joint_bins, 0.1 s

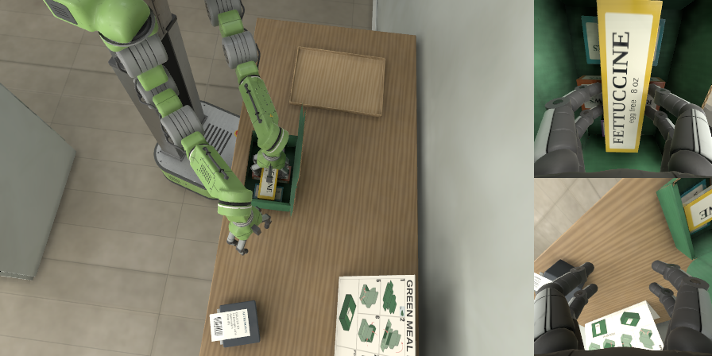R joints 32 2 83 29 51 -131 -58, 522 -460 974, 17 -5 -98, 26 97 0, 81, tips 18 -48 146, 18 49 147, -18 48 146, -18 -48 147. L joints -46 28 48 16 37 -112 100, 471 -205 847, 0 0 -100, -95 -30 0, 60, tips 18 40 146, 18 -36 146, -18 -36 146, -18 40 147. Torso joints 693. Base. Camera 645 -649 2089, -13 31 -94, 91 42 1

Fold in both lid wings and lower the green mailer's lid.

128 128 128 128 128 128 128 164 128 128 128 128 128 128 128 128 128 128 128 128 128 128 134 126 131 122 131 126 128 128 128 128 128 128 128 128 128 128 128 128 128 128 128 128
